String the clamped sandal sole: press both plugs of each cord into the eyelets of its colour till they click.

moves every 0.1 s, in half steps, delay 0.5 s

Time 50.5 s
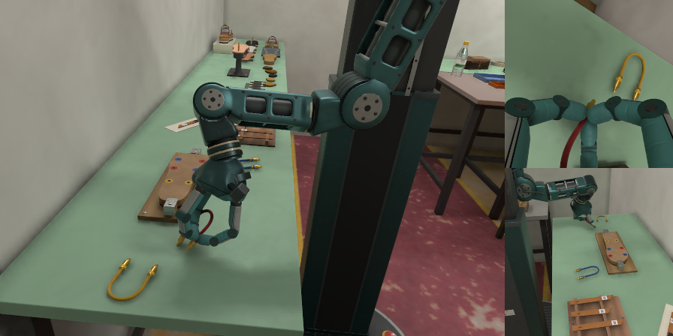C527 R480598377463584461408472526005t500488637i507504635m488507637e550541411

R493480541521480525500
R494482542522480522500
R494482545525480520500
R494484545526480517500
R495486547527480515500
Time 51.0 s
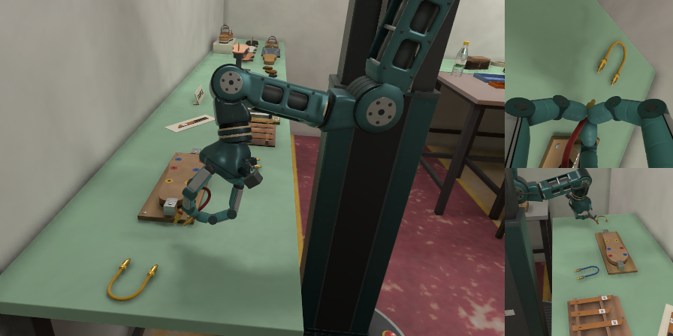C527 R478590385449578464414450512005t500488637i507504635m488507637e557543412

R496484549530480513500
R497484550531480510500
R498486552532480507500
R497488555532482504500
R496490558533484502500t500504497i497498498
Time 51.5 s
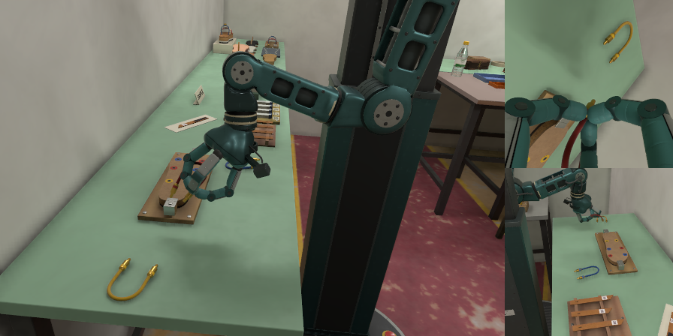C527 R476586397441575470426435484005t500488637i507504635m488507637e562544413

R496490558534484499500
R498490557535484496500
R499490558534486495500t500505497i496498497m507496495
R501492557534488492500m508495495
R501494557535488489500t500506496i495497496
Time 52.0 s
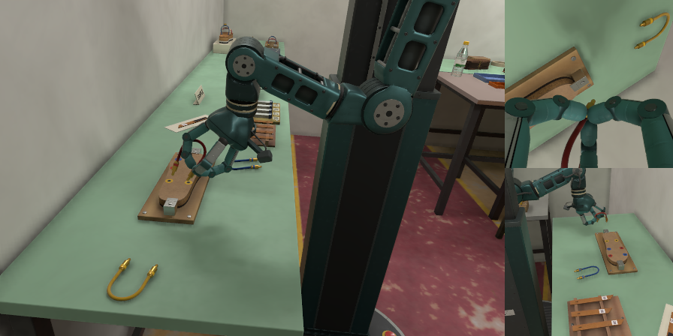C527 R475582413441579482437441450005t500488637i507504635m488507637e562544413

R501496557534488487500i495497497m508495494
R501496557533488486500
R500496556533488486500
R499498554533490486500
R499502554532490484500
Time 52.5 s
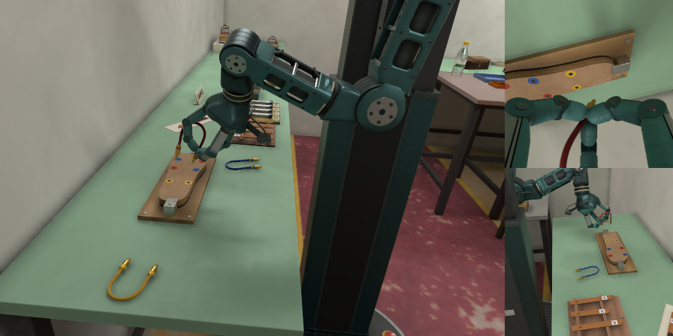C527 R475580427447584498442461428005t500488637i507504635m488507637e560543414

R499504551531488482500
R499508551530488480500
R497516550529490481500
R495526547525492483500
R492538534517494490500t500505497i497498498m506496496
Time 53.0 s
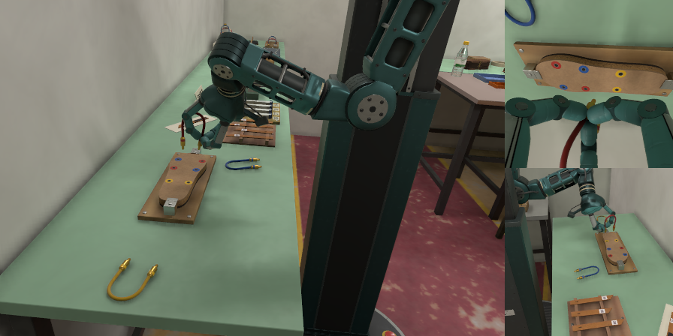C527 R475579443457588519447493415005t500489637i507504635m488507637e555542414

R492548523509498495500m507496495
R495546512i496498498
R498534504t500506496i495497497m508495494
R500518500i496497497
Rt500505497i497498498m507496496
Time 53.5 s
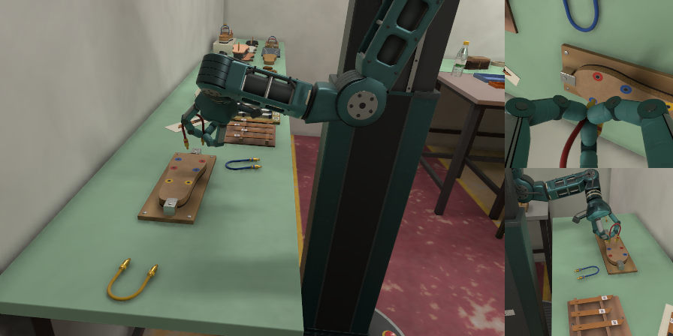C527 R475584456469588537457522412005t500489637i507504635m488507637e551541415

hold
hold
Ri496498498m507496495
hold
R500506500498500501500
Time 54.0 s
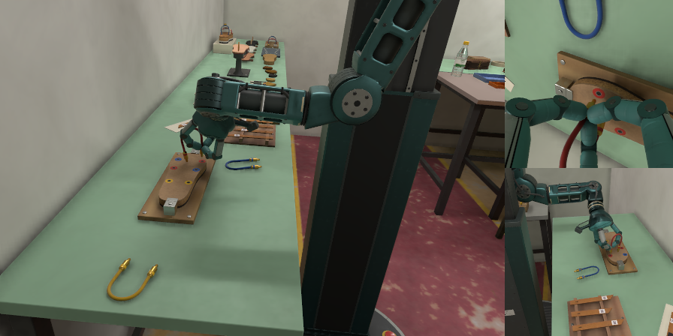C527 R474593459470587539458525413005t500489637i507504635m488507637e549541415

R500514500
R503516501499500503500
R501512502
R500508500
R500508500
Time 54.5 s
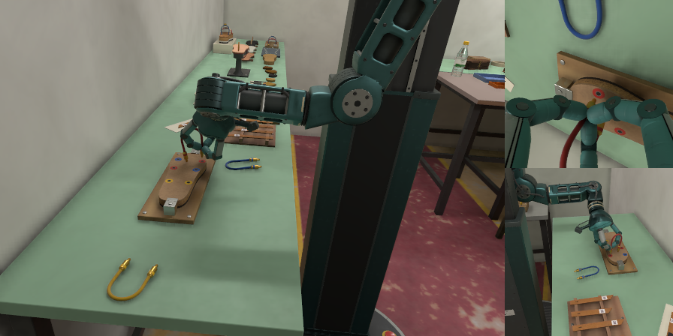C527 R474593459470587539458524413005t500489638i506504635m489507638e549541415

hold
hold
hold
hold
R500502500t500507495i494496496m510495493
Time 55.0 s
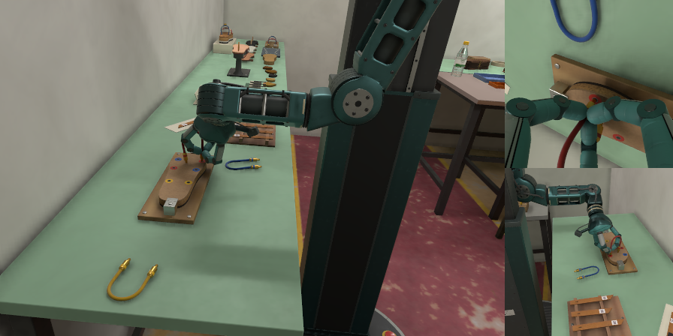C527 R474596459469587538457523413005t500489638i506504635m489507638e550541415

R502504499t500509493i492495494m512493490
R501506497i491495494
R501508497t500510493m513493490
R501510497t500511492i489494492m514492488
R502512499t500512491i488493491m516491487
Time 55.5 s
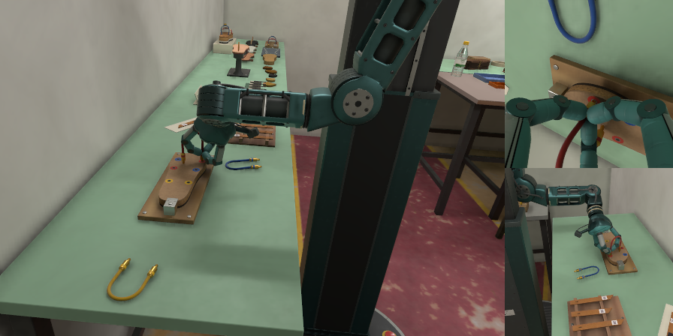C527 R474597459469587538457523413005t500489638i506504635m489507638e550541415

R502514499t500513490i488493490m516490486
R502514496
R502512496
hold
hold
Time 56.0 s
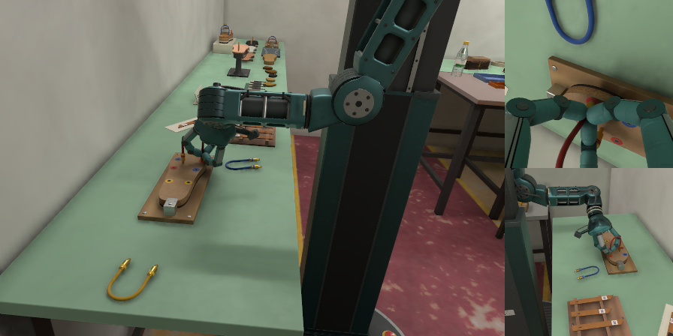C527 R474597458469587539457523413004t500489638i506503634m489507638e550541415

R502504499t500511491i490494492m515492488
R500500500t500502495i499500497m506497493
R500496500t500493498i510506501m496502497
R500494500499498498500t500489500i513508503m492505499
R500490500498488497500t500489501i514508504m491505501
R502488499495476496500t500494501i507504502
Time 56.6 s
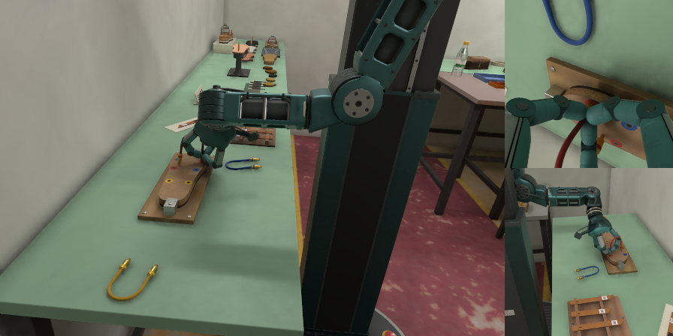C527 R474598458468587539457523413004t500489638i506503634m489507638e549541415

R502486499494468494500m498501501
R501484497493464492500
R498484497493462492500t500501500
R497486495494462494500
R495490496496462493500
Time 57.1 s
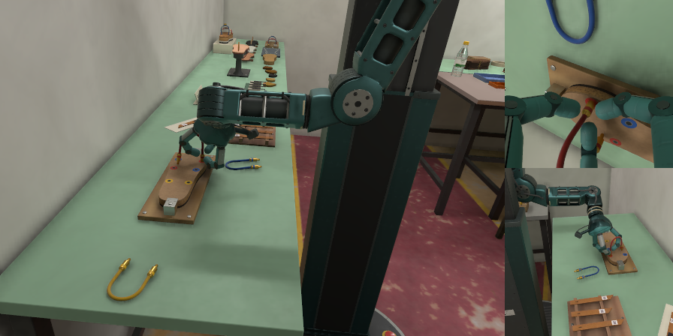C527 R474597458468588536463523410026t500478637i518510636m482511636e552541416

R492492493495462491500
R489494493493464492500
R484496493493464492500
R483496494494464494500
R482498492494468494500
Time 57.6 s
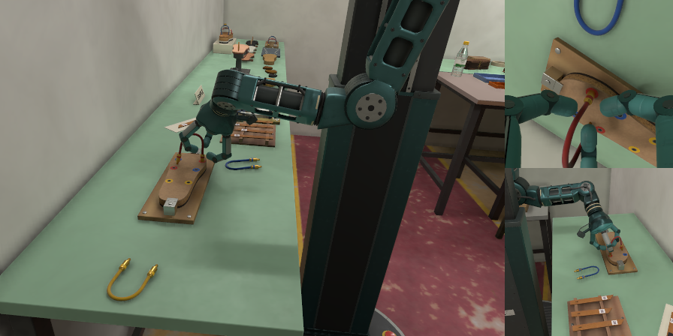C527 R474594457465592521492519402028t500478637i519511637m481511637e557543416

R474500487496480498500
R469502486
R465506488
R465510495
R469514499
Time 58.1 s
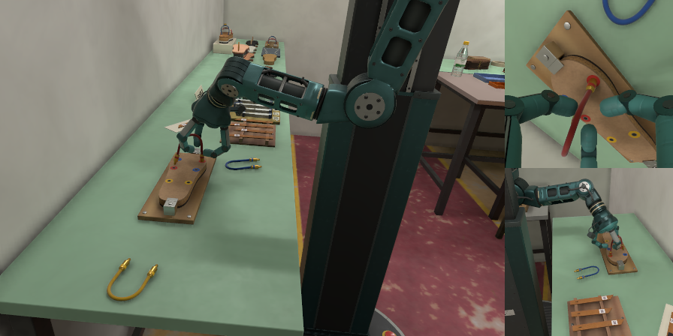C527 R470592455468595503529513405028t500478637i519511637m481511637e557543418

R479514503
R489508501500500500500
R498504501
hold
hold
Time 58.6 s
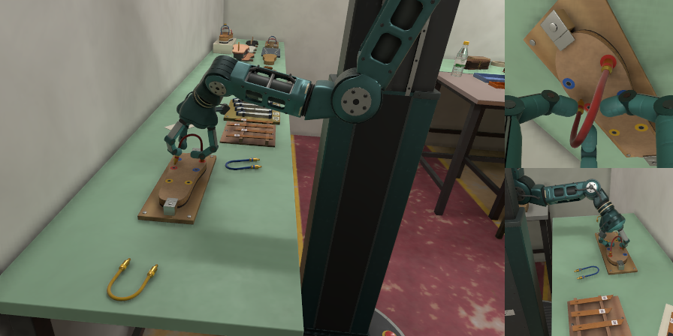C527 R462593452469595500535511407028t500478637i519511637m481511637e551541419

R498500501t500503500i497498500m503498500
R496502500t500505500i495497500m505497500
hold
Rt500504500i495497500m505497500
R500498500t500504500i495497500m505497500
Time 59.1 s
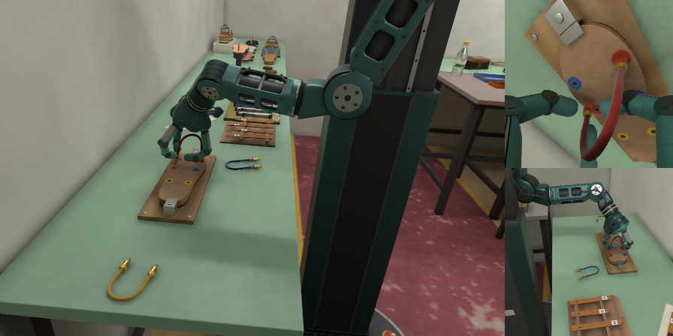C527 R460595452469595500535511407028t500478637i519511637m481511637e548540420

Rt500504500i495497500m505497500
Rt500504499i495497499m505497499
Rt500505499i495497499m505497499
Rt500505500i495497500m505497500
Rt500505500i499500500m500500499
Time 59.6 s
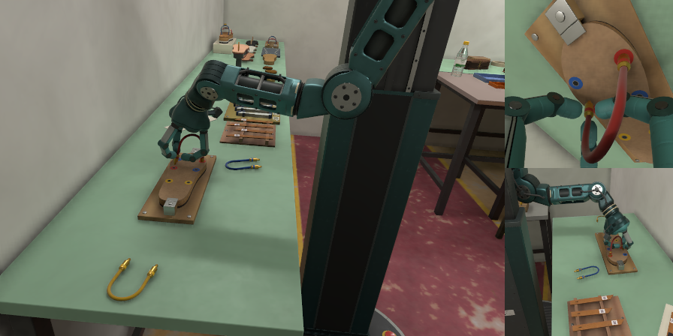C527 R459596452469595500535511407014t500484637i513507637m487507637e547540420

Rt500501499i497499498m503498498
Rt500504496i494496495m506496495
Rt500505496i491495494m509495494
Rt500506496i490494493m510494493
hold
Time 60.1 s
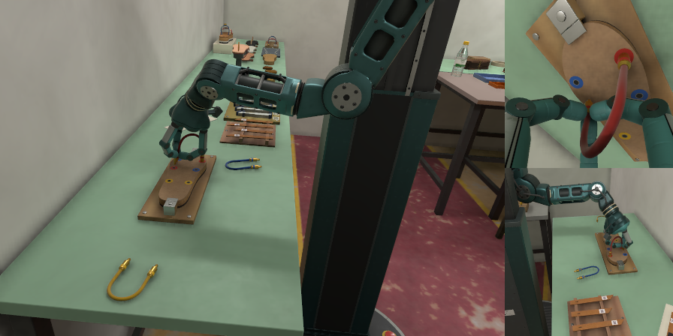C527 R459595452469595500535511407005t500489638i509505638m491505638e547540420

R500498500501496495500
R499494498501492490500
R494490494501488486500
R494488490501486481500
R494488485501484478500
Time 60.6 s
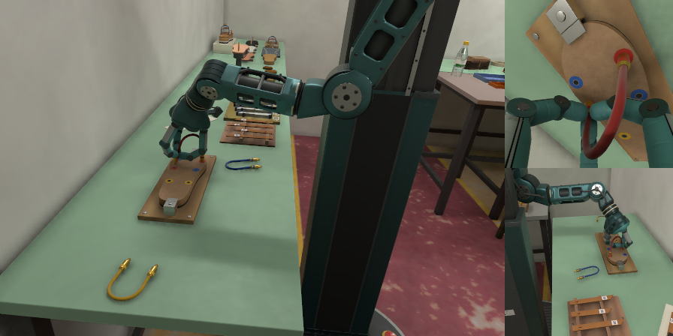C527 R459595452469595500535511407005t500489637i509505638m491505638e547540420

R495494482501482478500
R494496485502484480500
R496498489502486483500
R496500493501490486500
R498500497500492488500
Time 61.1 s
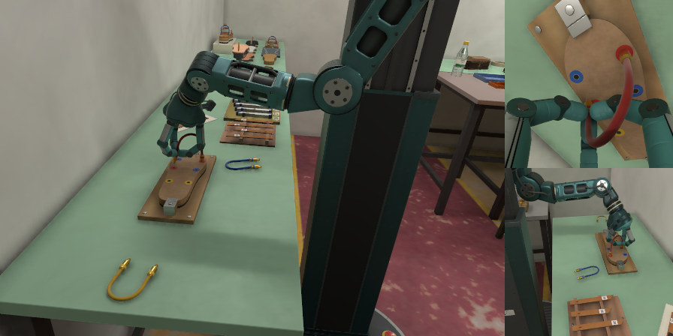C527 R459593451481598499545507411005t500489637i509505638m491505638e543538421

R499500498
hold
hold
Rt500505496i492495494m509495494
R500500500
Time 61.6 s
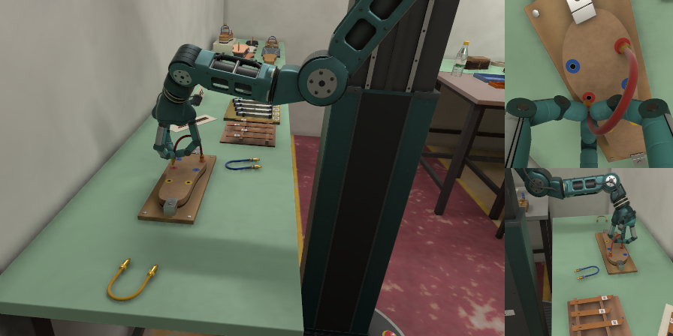C527 R458593448498600498557500418005t500489637i509505638m491505638e534534421

R502504499
R504510500t500505497i493496495m508495495
R503512501
R501510502
R501506502
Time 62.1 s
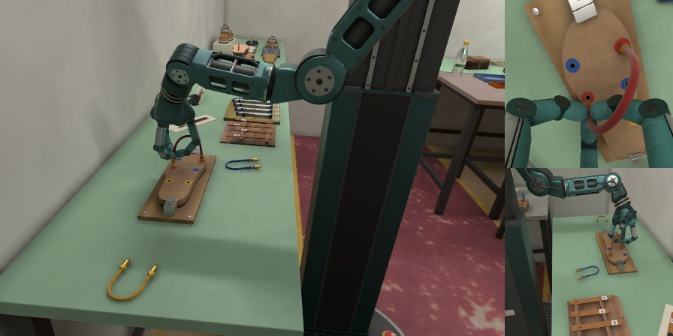C527 R458593448498600498557500418005t500489637i509505638m491505638e534534421

R501506502
hold
hold
hold
Rt500504497i494496495m507496495
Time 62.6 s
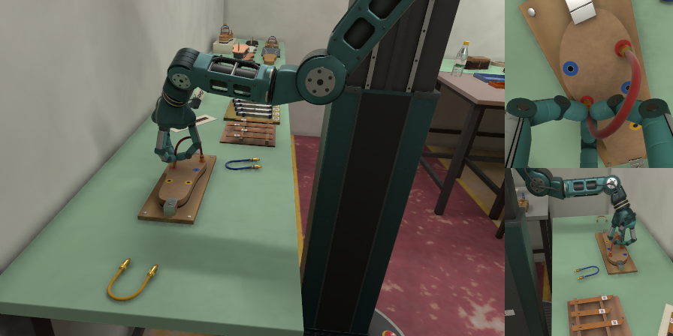C527 R458595448498600498557500418005t500489637i509505638m491505638e534534421

R500500500t500500498i498499496m502499496
Rt500495499i504502498m497502498
Rt500494499i505503498m495503498
R497500499t500494500i506503499m494503499
R495502499t500497500m496502500
Ri501501500
R497500499
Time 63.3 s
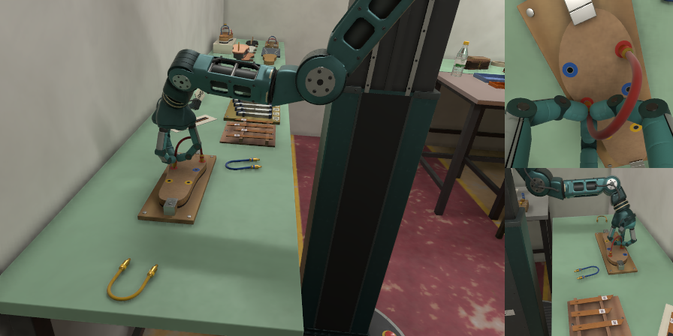C527 R459596448499600498557499418005t500489637i509505638m491505638e534534421

hold
hold
R502502499t500503500i498499500m502499500
R503506501t500505500i496498500m504498500
hold
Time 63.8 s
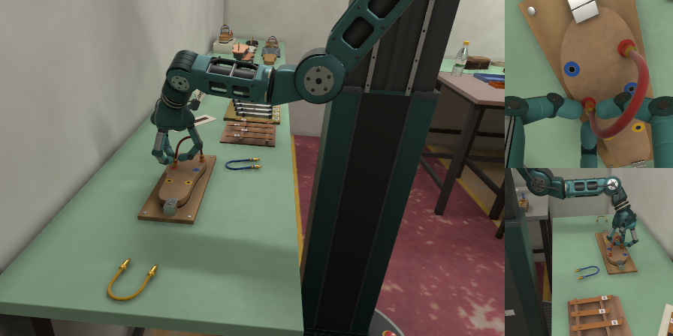C527 R458596448499600499557500418018t500483636i515509636m485509636e533533421

Rt500504500i496498500m504498500
Rt500504500i501500500m504498500
Rt500504500m504498500
Rt500499500m504498500
Rm504498500
Rt500502499i497498499m502499499
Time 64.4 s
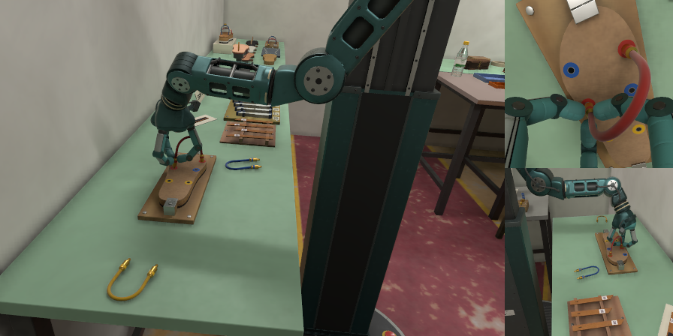C527 R458597448499600498557500418011t500487636i512507636m488507636e533534421

Rt500505498i494497497m504498497
Rt500504499i496498498m501499498
Rt500503498i496498497m503499497
Rt500504498i495497497m504498497
Rm504498497
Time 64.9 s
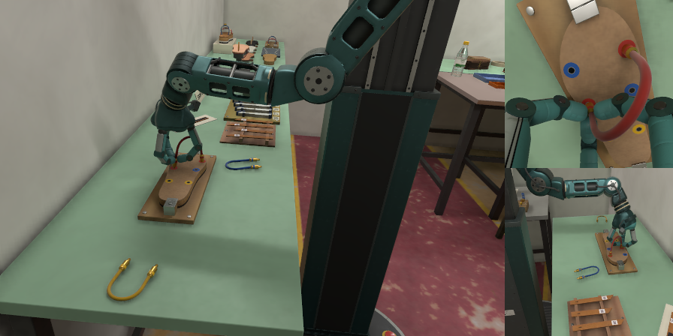C527 R458597448498600498557500418007t500488636i513508636m492504637e533534421

hold
Rt500504497i494497496
hold
Rt500505497m505497496
hold
Rt500506496i492495495m507496495
R500502500t500510493i487492490m511493490
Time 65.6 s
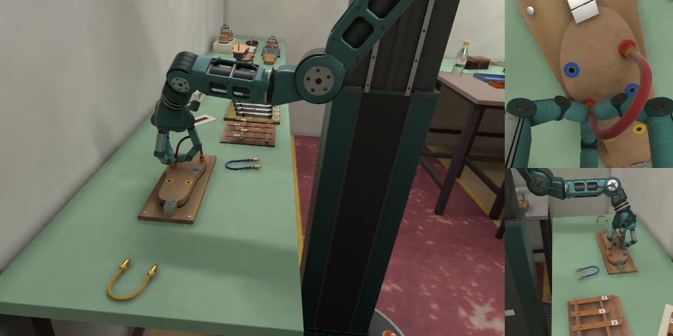C527 R458597448498600498557500418005t500490636i512507636m493504636e533534421

R500504500m512493490
R500508500t500511492i486492489m513493489
R502512499i485491488m513492488
R501514497t500512491m514492488
R501516497i484491487m514492487
R502520499t500513490m515491487
R502522499i483490486
R504524500t500514490i482490486m516491486
R505524501
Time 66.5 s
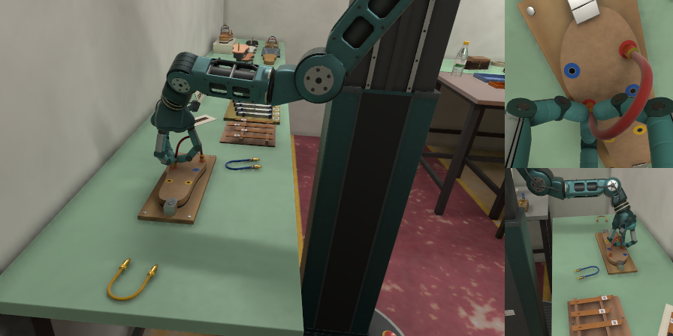C527 R458597448498600499557500418005t500490636i512507636m493504635e533533421

Rt500515489i481489485m517490484
hold
Rt500516488i480489484m518489483
hold
R505520501m519489482
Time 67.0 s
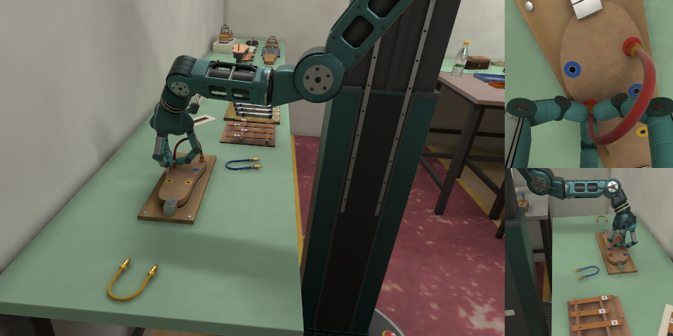C527 R457599448498600499557500418005t500490636i512507635m492504635e532533421

R503512501t500510491i485491489m513492488
R502502499t500500497i495497497m501499497
R500500500t500492500i503502501m492505501
R500496500t500490501i505503501m490506501
R498484497t500490502i506504502m490506502
R496472493t500496501m495503501
R490460483t500499500i501501501m499501501
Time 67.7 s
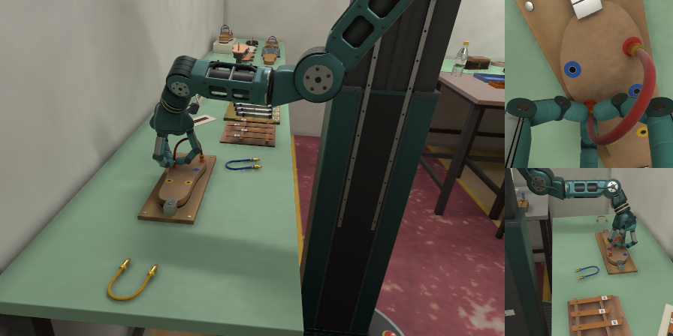C527 R457599448498600499557500418005t500490636i512507635m492504635e532533421

R490452474t500501500m501500500
R506442474507496500500t500501500
R532436484513494499500t500501500
R562448504516492496500
R582468522518492492500
